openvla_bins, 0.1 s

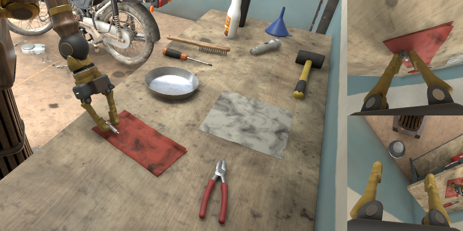R -596 -176 627, -8 79 61, 94 -15 32, 100. L -170 20 788, 36 90 24, 64 -43 64, 17. Camera 543, 8 -79 -61

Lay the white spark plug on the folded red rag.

128 128 128 128 128 128 255 128 129 128 128 128 128 31
